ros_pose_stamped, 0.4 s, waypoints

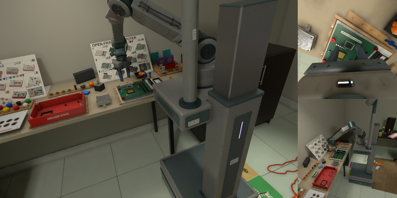R 449 318 91, 1 0 -100, 54 -84 0, 54. Base. Camera -582 492 544, 81 -25 -52, -35 -93 -11
pose: {position: {x: 0.4493, y: 0.3178, z: 0.0909}, orientation: {x: -0.960, y: -0.280, z: -0.003, w: 0.000}}
gripper: {position: 0.0542}
base: {forward: 0.0000, left: 0.0000, turn_left: 0.000}

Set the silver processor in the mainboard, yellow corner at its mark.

pose: {position: {x: 0.4947, y: 0.1729, z: 0.0876}, orientation: {x: -0.880, y: -0.476, z: -0.003, w: 0.000}}
